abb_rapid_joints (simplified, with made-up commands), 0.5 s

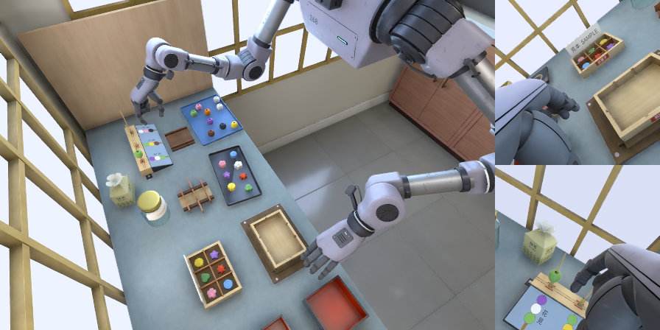R joints 19 6 99 18 -81 2, 575 -257 971, -1 20 -98, 100 8 1, 30, tips 15 16 124, 23 77 126, 5 43 74, -11 40 66, -27 38 59. L joints -47 55 127 8 -40 49, 307 399 907, 0 0 -100, -100 0 0, 96, tips 15 12 123, 26 -105 124, 5 -106 125, -16 -106 122, -40 -102 103. Torso joints 540. Base. Camera 598 536 1654, -26 -53 -81, -88 47 -2
T_ROB_R: MoveAbsJ [19.2,6.2,99.4,18.3,-81.3,2.3], v10, fine, tool0;
T_ROB_R: g_MoveTo 29.6;
T_ROB_R: Set_thumb [15.2,15.6,124.2];
T_ROB_R: Set_index [23.2,77.2,125.9];
T_ROB_R: Set_middle [5.0,43.2,73.9];
T_ROB_R: Set_ring [-11.3,40.3,66.0];
T_ROB_R: Set_little [-27.0,37.6,59.3];
T_ROB_L: MoveAbsJ [-46.9,55.1,126.7,7.8,-40.4,49.0], v10, fine, tool0;
T_ROB_L: g_MoveTo 96.0;
T_ROB_L: Set_thumb [15.0,12.0,123.1];
T_ROB_L: Set_index [25.9,-105.4,124.4];
T_ROB_L: Set_middle [5.0,-106.2,125.3];
T_ROB_L: Set_ring [-16.1,-106.3,121.7];
T_ROB_L: Set_little [-39.7,-102.0,103.2];
Set_torso [539.7];
Set_base [0.0,0.0,0.0];

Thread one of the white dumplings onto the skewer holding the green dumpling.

T_ROB_R: MoveAbsJ [-6.2,26.0,118.6,30.9,-71.6,11.1], v300, fine, tool0;
T_ROB_R: Set_thumb [15.0,15.1,124.2];
T_ROB_R: Set_index [23.2,76.6,125.9];
T_ROB_R: Set_middle [5.0,43.2,74.0];
T_ROB_R: Set_ring [-11.4,40.3,66.1];
T_ROB_R: Set_little [-27.1,37.5,59.4];
T_ROB_L: MoveAbsJ [-46.8,54.8,126.7,7.8,-40.6,48.7], v10, fine, tool0;
Set_base [0.1,0.0,0.0];
